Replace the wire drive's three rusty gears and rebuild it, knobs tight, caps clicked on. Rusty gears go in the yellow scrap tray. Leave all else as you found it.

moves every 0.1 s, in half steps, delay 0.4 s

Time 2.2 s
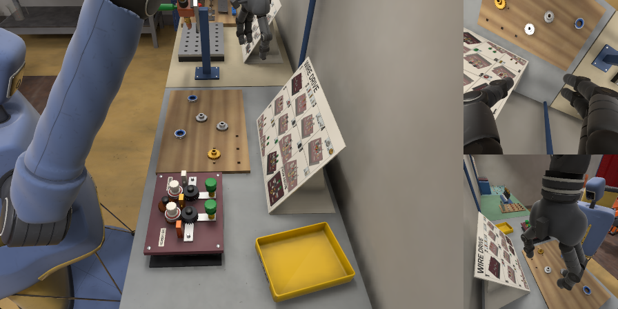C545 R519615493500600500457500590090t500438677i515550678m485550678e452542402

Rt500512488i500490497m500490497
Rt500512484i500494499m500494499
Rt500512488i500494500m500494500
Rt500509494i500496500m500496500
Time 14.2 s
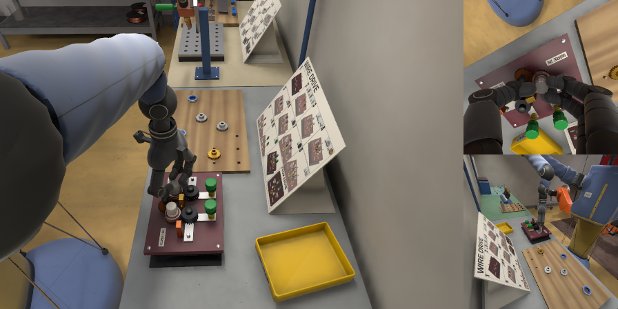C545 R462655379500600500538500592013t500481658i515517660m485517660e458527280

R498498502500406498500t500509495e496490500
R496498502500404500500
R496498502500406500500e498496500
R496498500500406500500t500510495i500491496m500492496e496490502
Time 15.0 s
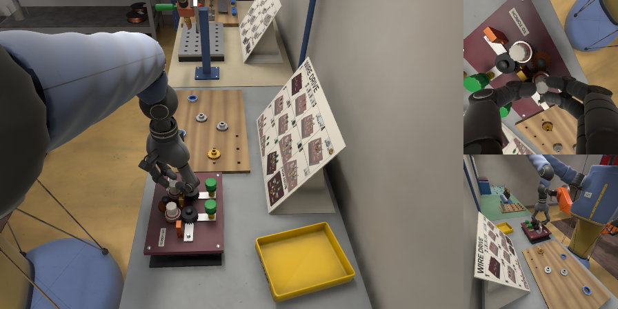C545 R462655379500600500413500549013t500481658i515517660m485517660e456522281

R496498500500406500500
R496498500502406498500e496492500
R496498500502406500500
R496498500500406500500
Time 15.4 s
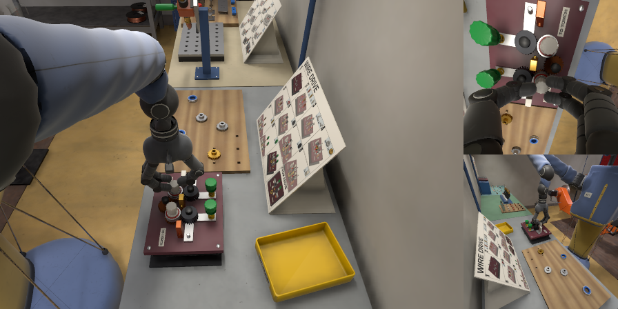C545 R462655379500600500402500478013t500481658i515517660m485517660e455520283

R498498500500406500500e496492502
R498498498500406500500
R498498498500406498500e494490501
R498498498502406500500
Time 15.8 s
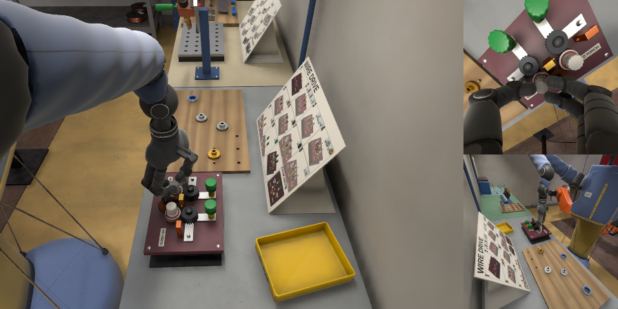C545 R462655380499600500441500419013t500481658i515517660m485516660e455517284

R498498498500406500500e496492500
R498498498500406500500
R498498500500406500500e496490504
R498498500500406500500
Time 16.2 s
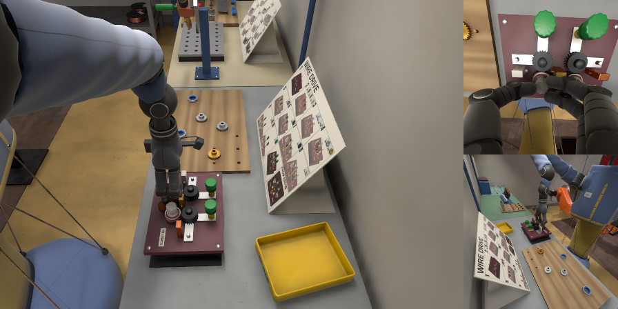C545 R462655380500600500510500400013t500481658i515517660m485516660e454514286

R498498500500406500500t500506497i500494497m500495497e496490502
R500498500500406500500t500501500i500499500m500499500
R500498500500418500500t500499500i500501500m500501500e496492502
R498498500500454500500t500497500i500503500m500503500
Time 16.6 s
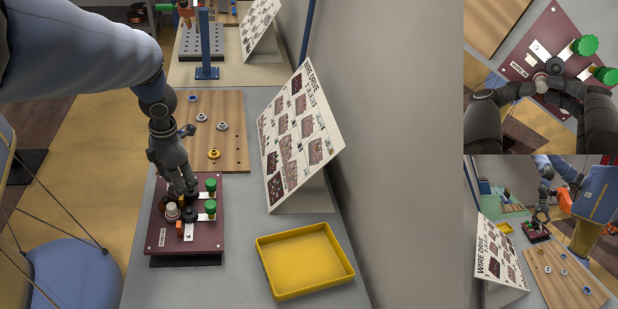C545 R461655379500600500573500432013t500481658i515517660m485516660e453511287

R498498500500486500500t500496500i500505500m500505500
hold
Ri500503500m500503500
R496498502500512500500m500502500e509520487
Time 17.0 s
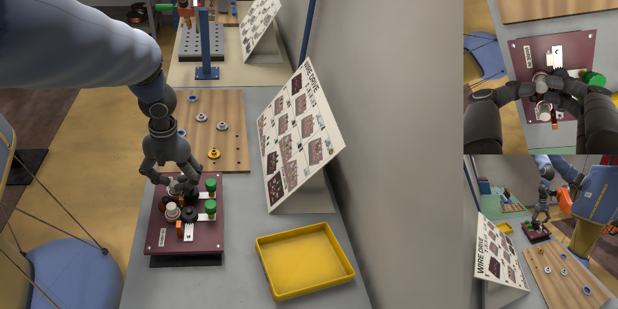C545 R462655379500600500599500489015t500480659i515517660m485517660e451508289

R496498504500548500500e526568461
R498498504500580500500e527580457
R500500500500592500500
R496498502498592500500
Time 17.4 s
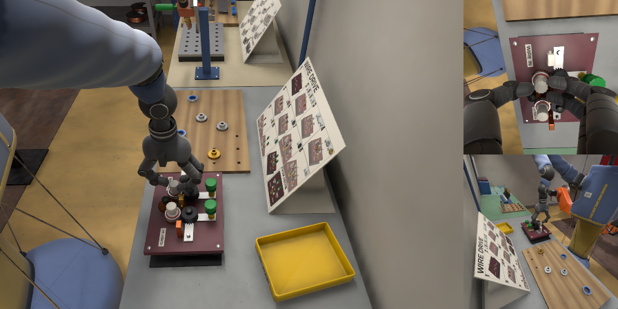C545 R462655379500600500600500490023t500476658i515522660m485521660e451508289

R494496505498592500500e506514495
R496496502500592500500
R498498500500592498500e503514490
R500498500498592500500
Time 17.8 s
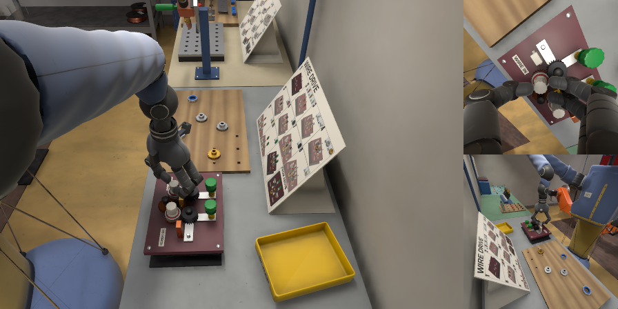C545 R462655379500600500577501436024t500476659i515522660m485522660e455520282

R500498502500592500500e503514494
R498498502500592500500
R496498500500594500500
R498498500498592500500e503514494
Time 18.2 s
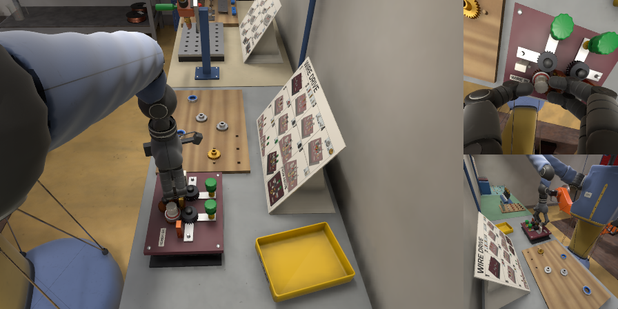C545 R462655379500600500517500402024t500476659i515522660m485522660e456522281

R498498500498592500500
R498496502500592500500e501510494
R498498500500592500500
R498498500498592500500
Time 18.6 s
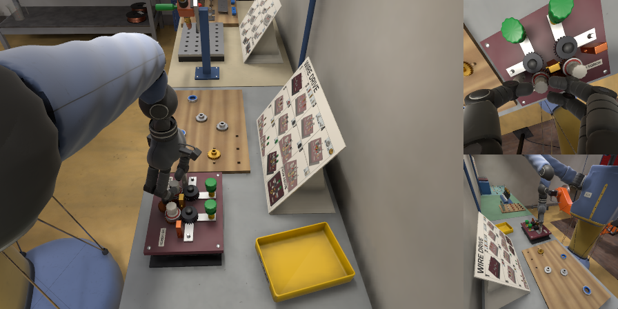C545 R462655379500600501448500414024t500476659i515522660m485522660e457526280

R498498500498592500500e504512496
R498498502500592498500
R498496502500592498500e501512492
R498498500500590500500e498500496
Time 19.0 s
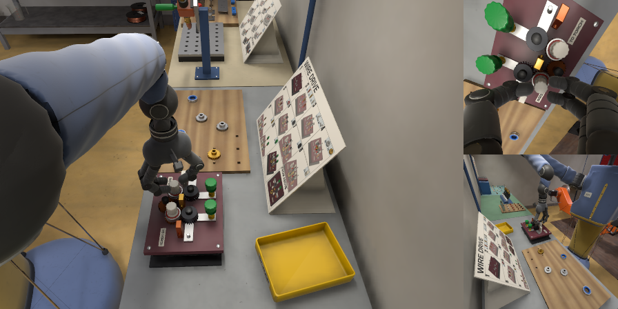C545 R462655379500600501405500469024t500476659i515522660m485522660e458527279

R498498500500588500500e496494498
R496496500500590500500
R496496500498592500500e503512494
R498498500500592500500e502508496
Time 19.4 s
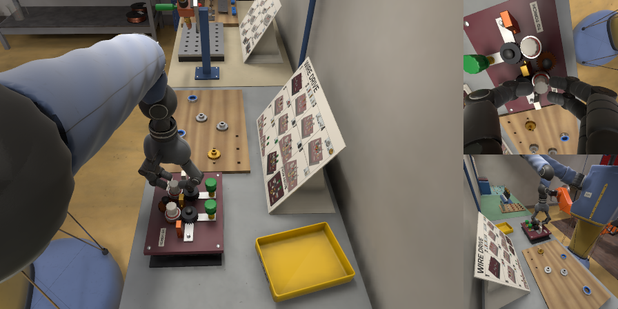C545 R462655379500600500408500538024t500476659i515522660m485522660e458529279

R498498502500592500500
R496498500500592500500e501512494
R496498500500592500500
R496498500500592500500
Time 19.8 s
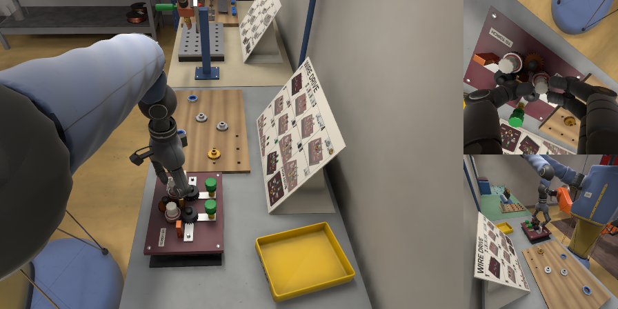C545 R462655379500600500454500589024t500476659i515522660m485522660e458529279

R496498500500592500500e502512496
R496496502500592500500t500506500i500495500m500495500
R496496504500592500500e502510496
R498498502498588500500i500495500m500495500
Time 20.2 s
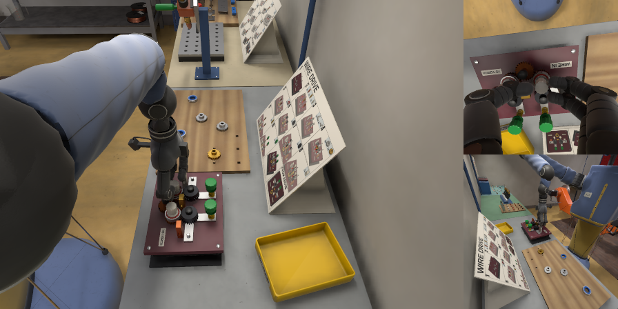C545 R462655379500600500523500597024t500476659i515522660m485522660e459531278

R498498502498556500500t500499500i500500499m500501500
R498498502500520500500t500501498i500499499m500499499
Rt500502498i500498499
hold
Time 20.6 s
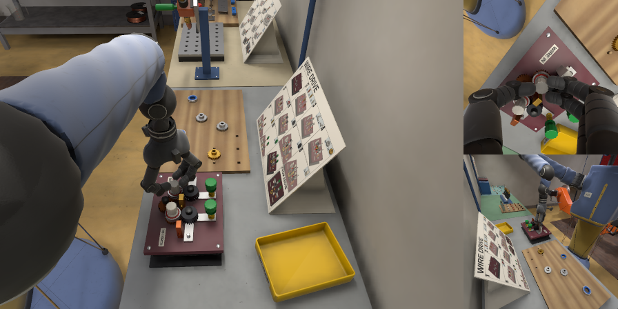C545 R462655379500600500581500559015t500480659i515518660m485518660e459532278

R496498502500494500500t500503499i500497499m500498499
R496498502500464500500e498498498
R498498502500426500500t500503499i500496499m500498500
R498498502500408500500t500504499m500497500e498494498
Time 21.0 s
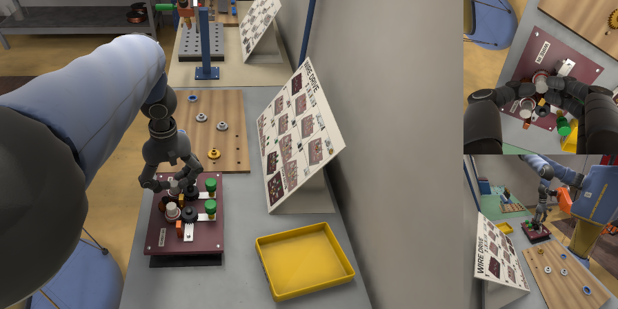C545 R462655379500600500590500544015t500480658i515518660m485517659e460533278

R498498502500404500500i500495498m500497499
R498498502500404500500t500505498m500496499e498494498
R498498502500404500500m500496498
R498498502500406500500t500506497i500494497e498496498
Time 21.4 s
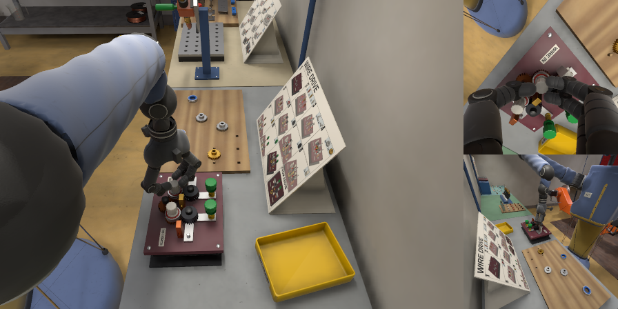C545 R462655379500600500567500574013t500481658i515517660m485516659e459533278

R498498502500406500500m500495498
R498498502500404500500t500507497e498496498
R498498502500404500500i500493496m500495497
R496498502500406500500e498494498
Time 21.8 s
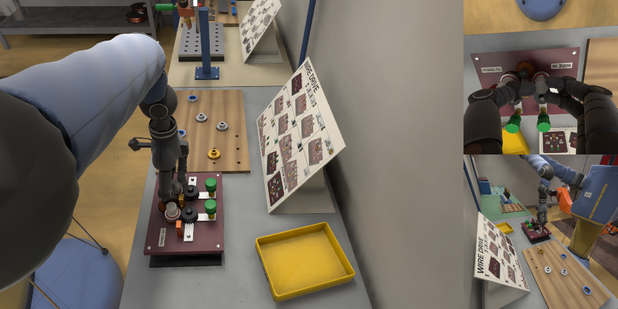C545 R462655379500600500500500600013t500481658i515517660m485516659e459530278

R496498502502406500500t500508496m500494497e494488499
R496498502502404500500
R496498502500406498500t500509496i500492496m500493497
R496498502500406498500e498496502
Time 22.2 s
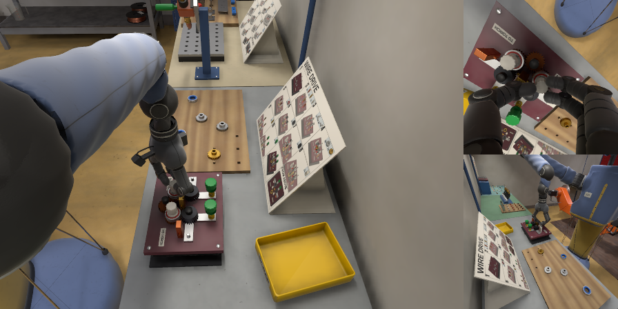C545 R462655379500600500433500574013t500481658i515517660m485516659e458529279

R496498502500404500500
R496500502500404500500e498494502
R496500502500406500500t500510495i500491495m500493496
R496500502500406500500e498492502
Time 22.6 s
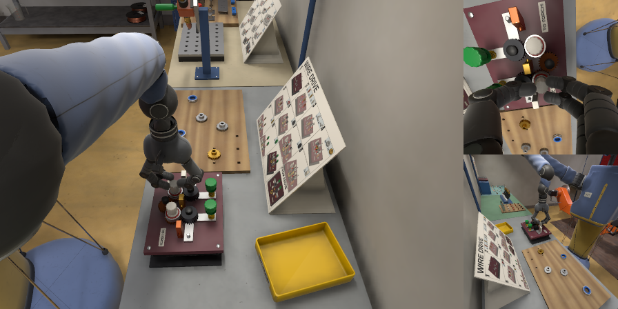C545 R462655379500600500401500511013t500481658i515517660m485516660e457526280

R496500502500404500500
R496500502500404500500
R496500502500406500500e498494500
R496500500500406500500
